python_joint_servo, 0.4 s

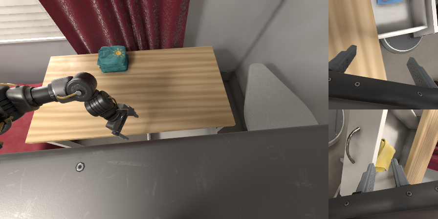R joints -34 32 -85 108 69 -6 -100, 54 -147 883, 70 25 -67, 53 44 72, 34. L joints 54 36 -86 118 -69 -20 47, 324 133 962, -15 -34 -93, -91 40 0, 105. Torso joints 944. Base. Camera 109 -5 1617, 40 -4 -91, -9 -100 0
right.servo_j([-0.601, 0.564, -1.484, 1.881, 1.205, -0.110, -1.748])
right.gripper.move(0.034)
left.servo_j([0.938, 0.635, -1.499, 2.063, -1.198, -0.349, 0.828])
left.gripper.move(0.105)
torso.move(0.944)
base.move(0.000, 0.000, 0.000)

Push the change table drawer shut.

right.servo_j([-0.658, 0.474, -1.409, 1.544, 1.192, 0.167, -1.468])
